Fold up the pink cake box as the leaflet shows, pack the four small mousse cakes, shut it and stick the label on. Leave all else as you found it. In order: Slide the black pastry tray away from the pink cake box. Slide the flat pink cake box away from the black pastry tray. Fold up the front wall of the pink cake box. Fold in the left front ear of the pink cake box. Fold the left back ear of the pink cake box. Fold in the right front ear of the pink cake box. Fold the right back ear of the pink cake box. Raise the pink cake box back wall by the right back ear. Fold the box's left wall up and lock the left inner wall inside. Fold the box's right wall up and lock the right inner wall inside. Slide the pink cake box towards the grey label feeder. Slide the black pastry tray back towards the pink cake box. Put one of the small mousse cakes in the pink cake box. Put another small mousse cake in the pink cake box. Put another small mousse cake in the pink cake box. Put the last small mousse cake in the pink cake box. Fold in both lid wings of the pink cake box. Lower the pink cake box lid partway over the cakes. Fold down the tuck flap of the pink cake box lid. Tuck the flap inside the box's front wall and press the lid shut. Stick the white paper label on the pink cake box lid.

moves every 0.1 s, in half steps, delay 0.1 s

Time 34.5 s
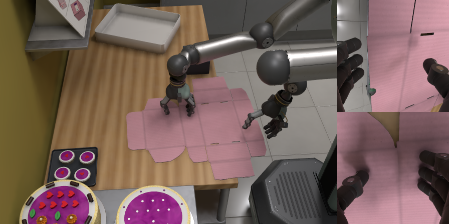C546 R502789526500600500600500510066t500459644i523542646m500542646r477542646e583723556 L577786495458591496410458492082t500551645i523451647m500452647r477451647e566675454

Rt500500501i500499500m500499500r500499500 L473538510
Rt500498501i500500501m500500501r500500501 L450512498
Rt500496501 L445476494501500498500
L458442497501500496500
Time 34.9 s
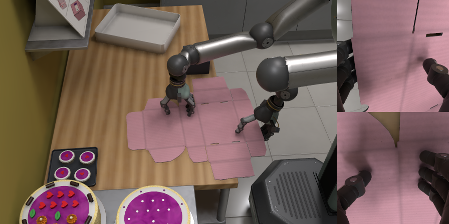C546 R502789526500600500600500510064t500461644i523543646m500543646r477543646e583723556 L571792497458591496410457491082t500551645i523451647m500452647r477451647e566680454

Rt500496500i500501500m500501500r500501500 L468422499502500494500
Rt500497500 L470414500502500494500i500503500r500503500e501422464
Rt500497500 L468416499500498493500m500504500
L466418500501498491500i500505501m500504501r500505501
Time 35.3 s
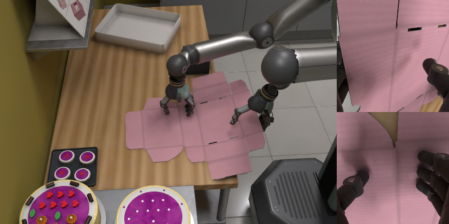C546 R501789526500600500600500510065t500458645i523541646m500540646r477540646e582722556 L564776496463593497408463492085t500551645i523448646m500448646r477448646e566667445

L461424499501498491500m500505501
R507514500 L455426497501498491500i500504501r500505501e517436470
L448428497500498490500r500504500e518434471
L444434496500500490500i500503500e518450476
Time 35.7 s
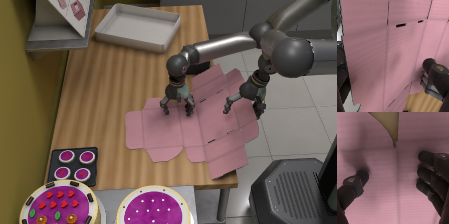C546 R501789526500600500600500510066t500458645i523541646m500541646r477540646e582723556 L556759495470595497405469491082t500551645i523451647m500451647r477451647e569652437

L439440495501500491500
Ri500503501 L433444493501498491500
L430452494501498491500i500501500
L427458494500500493500i500501500r500501500
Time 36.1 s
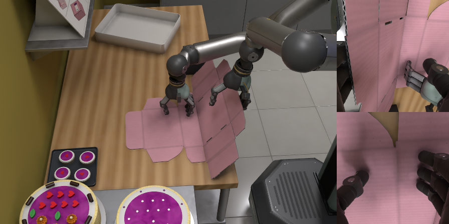C546 R501789526500600500600500510066t500458645i523541646m500541646r477541646e583723556 L542747494477597498403476490081t500551645i523453647m500453647r477453647e572644432

L433468493500500493500i500499500
L439478493500500493500m500500499
L442484495500500493500r500501500
L446488496499500494500i500499500r500499500e494496528
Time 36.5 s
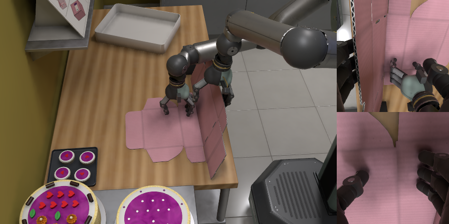C546 R501789526500600500600500510066t500458645i523541646m500541646r477541646e583723556 L527741492482598499402482491081t500551645i523452647m500452647r477452647e573642433

Rt500497500 L447490494501500496500m500500501
L446490496501500496500m500501501r500502500
Rt500501500i500501500m500501501r500502501 L483496503500498500500r500505500
Rt500499500i500504500m500504501r500506501 L537502510500498507500m500504500r500507500
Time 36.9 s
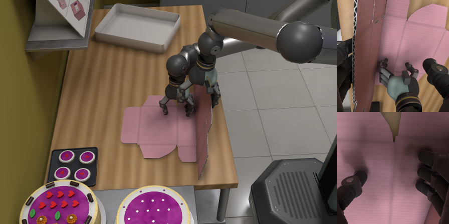C546 R501789526500600500599500510068t500455645i523541646m500541646r477539646e582722556 L517740491487599499401487491085t500551645i523450647m500448647r477446646e571642439

Rr500506501 L572508510500500510500m500504500r500508501
Ri500505501m500505501r500506501 L581514507499500509500m500501500
Rm500506501r500507501 L577520509499500509500r500504500
Rt500498501i500505501m500507501r500508501 L575526510499500509500m500499500r500502500
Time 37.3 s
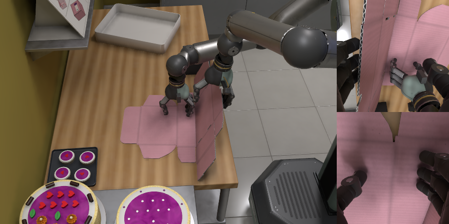C546 R501789526501600500600499510068t500455645i523542646m500541646r477541646e582723556 L531742493480598498403480491081t500551645i523451647m500452647r477453647e573642433

Rt500499501m500507501 L572532510500500507500e497508500
Rm500508500r500508500 L569538508500500507500
Rt500499500i500504500r500508500 L564542507499500509500r500500499
Rm500507500 L561546507499500509500r500499500
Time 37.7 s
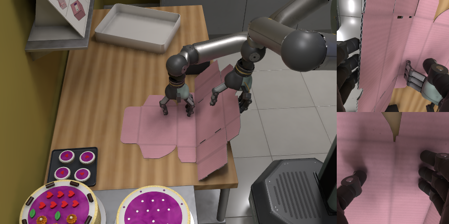C546 R501789526501600500600499510073t500454645i523544647m500544647r477545647e582722556 L546750494473596497404473491082t500551645i523451647m500451647r477454647e572643433

Rt500500499i500505500 L543534506r500498500
Rr500504500 Lr500498500
Rm500502500r500503500 L504502501500500500500
Ri500505501 Lr500499500
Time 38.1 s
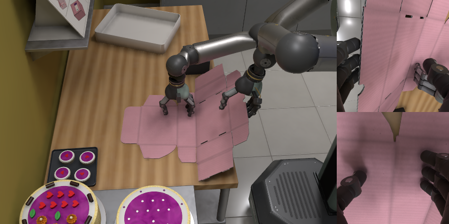C546 R501789526501600500600499510075t500454645i523544646m500547646r477546646e582722556 L553755495470595497405470491082t500551645i523451647m500451647r477452647e570647436

Rm500501501 L502498501
Rr500502501
Rm500500501e497500508
Rr500501501e489490512
Rr500501500e482480514
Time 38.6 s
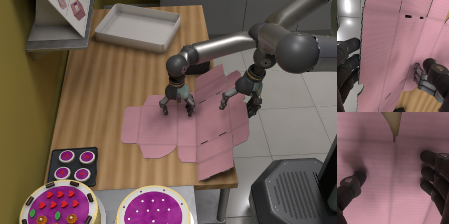C546 R501789526501600500600499510075t500454644i523544647m500546647r477547647e582722556 L553755495470595497405470491082t500551645i523451647m500451647r477451647e570647436

Rm500499500r500500501e478476516
Rr500499500e478474514
Re479470512
Rm500499500e480468510
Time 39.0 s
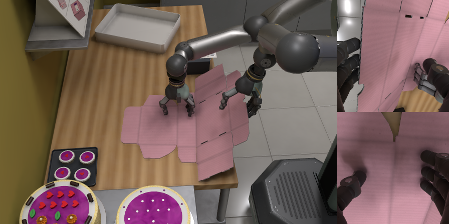C546 R501789526501600500599499510075t500454644i523544647m500546647r477546647e576715558 L553755495470595497405470491082t500551645i523451647m500451647r477451647e570647436

Rm500498500r500499500e481468506
Rr500498500e482468501
R506514505t500500501i500506501e485468497
R506514505500502503500m500498501e487468491
